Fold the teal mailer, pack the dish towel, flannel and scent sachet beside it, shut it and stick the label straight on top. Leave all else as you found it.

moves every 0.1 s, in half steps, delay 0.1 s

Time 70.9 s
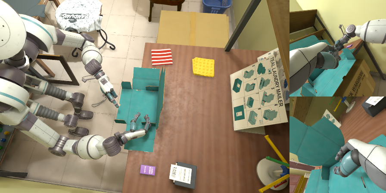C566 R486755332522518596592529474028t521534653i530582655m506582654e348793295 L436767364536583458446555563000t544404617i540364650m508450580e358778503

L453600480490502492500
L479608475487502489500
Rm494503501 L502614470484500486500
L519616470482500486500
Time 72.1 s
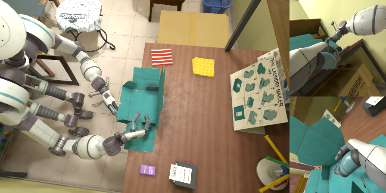C566 R486755332522518596592529474028t521534653i530582655m506582654e348793295 L442786351544572447454569556000t544404617i540368651m508450580e353786492

L551452498514500513500i500494497
L553466498512500513500i500492497
L541480497508500508500i499491497
Li498489496
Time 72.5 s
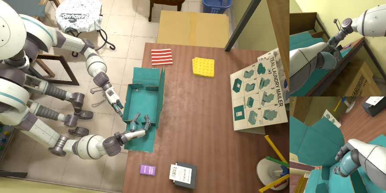C566 R486755332522518596592529474028t521534653i530582655m506582654e348793295 L451777351538580454449560562000t544404617i541369651m508450580e372779493

L508502500501498502500
Li497490496
L508504500
R499538502505500505500m495503501
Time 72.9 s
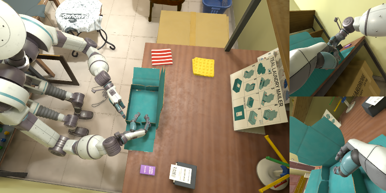C566 R486755332522518596592529474028t521534653i530582655m506582654e348793295 L451776351538581455449559563000t544404617i542365650m508450580e372779493

R494544502504500491500 L508506498i496492497
R492546502503500482500m495503501 L506506498
R492548502505500480500
R495552504504500478500e459516526 L506504498i496492498
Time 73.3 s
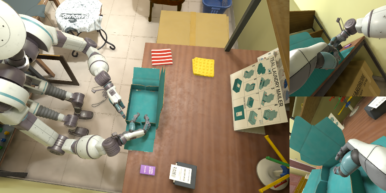C566 R485757332524517596596513474028t521534653i530582655m506582655e342795299 L451776351538581455450559563000t544404617i540364649m508450580e372779493

R495554504504500476500e458510505
R494558502504498478500e462508506
R496562501505498480500e471512523 Li497494497
R500558500505500488500m495499500 L490496517501498504500i497495497
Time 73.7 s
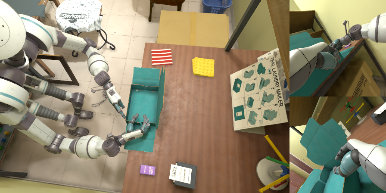C566 R483760333527513595596490474030t521534653i530582655m506585655e337797299 L451776351538581455450559563000t544404617i540363650m508450580e372779493

Rm495497499 L466484543502500506500
R504548499t492497500m495496499 L460466559504500507500i501500500
R502548499t490496500m495495499 L475450559506502507500i503505502
R500548500t488496500m495494499 L498434552506504507500
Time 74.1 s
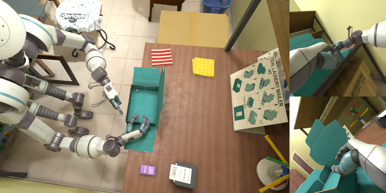C566 R482762333528511595595480474027t529537653i530582655m506587656e336797302 L444770360536582456448557564000t544404617i538359648m508450580e370772504

R498548501t487495500m495493498 L517428547505504505500i501504501
R496548501t486494500m496492498 L520446534
Rt485492499m496490497 L512476513503500503500
Rt484491499m496489497
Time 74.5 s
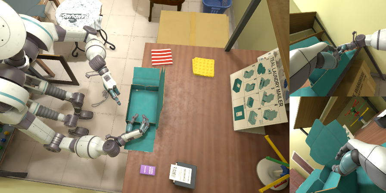C566 R482761333528512595595481475026t527539653i530582655m506588656e335797301 L445757369533584458448554567000t544404617i540364649m508450580e376763512

Rt483490500m496488497 L507504496
Rt483488500
R498550501t483488500m497487497
Rt483488499m497487496 L507506496
